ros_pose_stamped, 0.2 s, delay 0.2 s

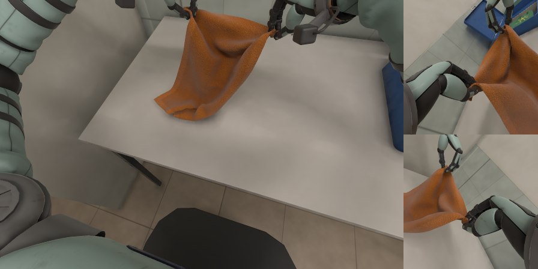R 544 1 267, 26 18 -95, 78 54 31, 3, tips 12 34 103, 18 50 106, 3 49 105. L 574 200 266, 23 -22 -95, -69 65 -31, 0, tips 13 -37 102, 18 -48 105, 4 -49 104. Base. Head 18 50. Camera 175 25 491, 43 20 -88, 30 -95 -7
right_pose: {position: {x: 0.5439, y: 0.0015, z: 0.2667}, orientation: {x: 0.459, y: 0.875, z: 0.139, w: 0.073}}
right_gripper: {position: 0.0026}
right_thumb: {thumb_x: 0.0123, thumb_y: 0.0342, thumb_z: 0.1033}
right_index: {index_x: 0.0181, index_y: 0.0497, index_z: 0.1058}
right_middle: {middle_x: 0.0032, middle_y: 0.0492, middle_z: 0.1052}
left_pose: {position: {x: 0.5736, y: 0.1999, z: 0.2661}, orientation: {x: -0.389, y: 0.908, z: -0.146, w: 0.062}}
left_gripper: {position: 0.0000}
left_thumb: {thumb_x: 0.0133, thumb_y: -0.0368, thumb_z: 0.1024}
left_index: {index_x: 0.0184, index_y: -0.0476, index_z: 0.1050}
left_middle: {middle_x: 0.0039, middle_y: -0.0490, middle_z: 0.1044}
base: {forward: 0.0000, left: 0.0000, turn_left: 0.000}
head: {pan: 0.315, tilt: 0.873}

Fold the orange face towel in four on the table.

right_pose: {position: {x: 0.5499, y: -0.0273, z: 0.3196}, orientation: {x: 0.454, y: 0.866, z: 0.185, w: 0.095}}
right_gripper: {position: 0.0000}
right_thumb: {thumb_x: 0.0143, thumb_y: 0.0492, thumb_z: 0.0973}
right_index: {index_x: 0.0170, index_y: 0.0359, index_z: 0.1002}
right_middle: {middle_x: 0.0038, middle_y: 0.0435, middle_z: 0.1028}
left_pose: {position: {x: 0.5732, y: 0.1724, z: 0.3188}, orientation: {x: -0.403, y: 0.891, z: -0.189, w: 0.086}}
left_thumb: {thumb_x: 0.0145, thumb_y: -0.0488, thumb_z: 0.0972}
left_index: {index_x: 0.0172, index_y: -0.0376, index_z: 0.1008}
left_middle: {middle_x: 0.0040, middle_y: -0.0450, middle_z: 0.1026}
